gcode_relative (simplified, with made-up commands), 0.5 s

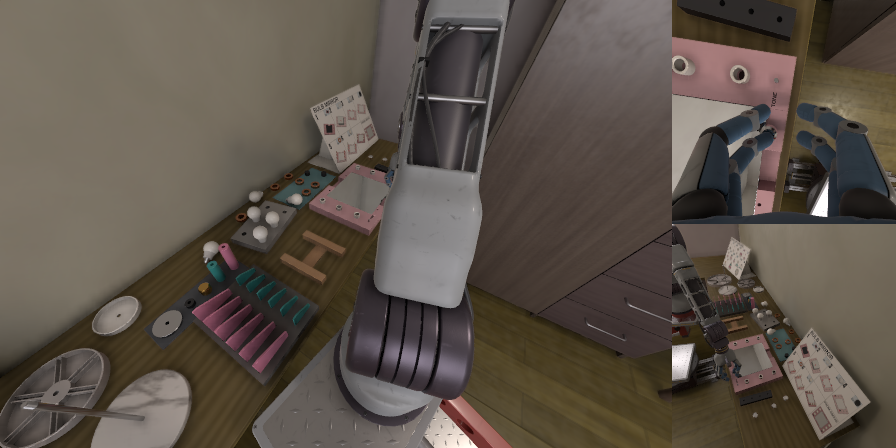R 620 -546 61, 9 -23 -97, -93 -37 0, 28, tips 18 -22 147, 18 22 147, -18 23 147, -18 -21 145. Base. Camera 296 133 571, 49 -50 -72, -71 -70 0

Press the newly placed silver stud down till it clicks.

G91 G1 X1.5 Y-0.2 Z-9.6 A0.0 B0.0 C0.0 S28.3
M100 (ring) 0.0 -2.1 1.8
